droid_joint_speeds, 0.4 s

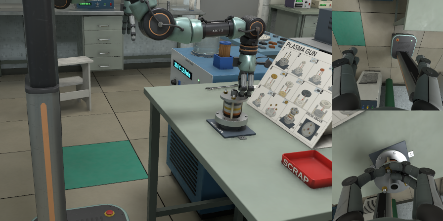R joints 24 7 69 6 -94 104, 545 -292 121, 0 0 -100, -29 -96 0, 8, tips 0 -13 129, 12 12 131, -12 12 131. L joints -23 31 139 30 -109 114, 275 291 224, 0 0 -100, 0 -100 0, 126, tips 0 75 145, 12 -74 147, -12 -74 147. Torso joints 945. Base. Camera -104 -1403 554, 30 88 -37, 95 -30 4

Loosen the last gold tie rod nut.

[0.00, 0.00, 0.00, 0.00, 0.00, 0.00, 0.98, 0.000, -0.004, 0.000, 0.000, -0.015, 0.000, 0.000, -0.016, 0.000, 0.00, 0.00, 0.00, 0.00, 0.00, 0.00, 0.00, 0.000, 0.000, 0.000, 0.000, 0.000, 0.000, 0.000, 0.000, 0.000, 0.000, 0.000, 0.000, 0.000]
